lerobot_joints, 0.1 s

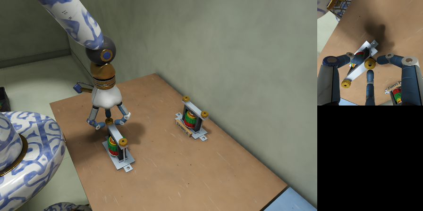R joints 6 14 5 136 -3 31 -13, 369 -9 950, -1 0 -100, 97 24 -1, 35, tips 0 -26 132, 22 13 132, -22 13 132. Torso joints 582. Base. Camera 216 -487 1430, 45 63 -64, 84 -54 6
{"j1.pos": 6.4, "j2.pos": 13.7, "j3.pos": 5.3, "j4.pos": 135.7, "j5.pos": -2.9, "j6.pos": 31.2, "j7.pos": -12.7, "grip.pos": 25, "thumb_x.pos": 0.0, "thumb_y.pos": -26.0, "thumb_z.pos": 132.3, "index_x.pos": 22.0, "index_y.pos": 12.7, "index_z.pos": 132.0, "middle_x.pos": -22.0, "middle_y.pos": 13.0, "middle_z.pos": 132.4, "t1.pos": 582.1, "forward.pos": 0.0, "left.pos": 0.0, "turn_left.pos": 0.0}

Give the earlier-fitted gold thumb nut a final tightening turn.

{"j1.pos": 6.4, "j2.pos": 13.7, "j3.pos": 5.3, "j4.pos": 135.7, "j5.pos": -2.9, "j6.pos": 31.2, "j7.pos": -12.7, "grip.pos": 21, "thumb_x.pos": 0.0, "thumb_y.pos": -21.0, "thumb_z.pos": 132.3, "index_x.pos": 19.0, "index_y.pos": 10.7, "index_z.pos": 132.0, "middle_x.pos": -19.0, "middle_y.pos": 11.0, "middle_z.pos": 132.4, "t1.pos": 582.1, "forward.pos": 0.0, "left.pos": -0.1, "turn_left.pos": 0.0}
